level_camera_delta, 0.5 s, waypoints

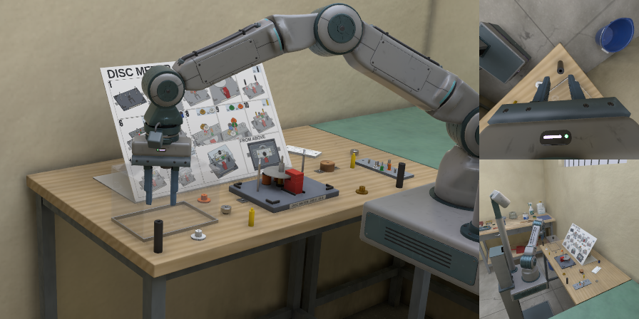R -126 517 1316, 0 100 0, -100 0 -4, 36. Base. Camera 631, 2 31 95, 100 -5 0

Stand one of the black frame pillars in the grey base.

R497560495500501501500 B500500500
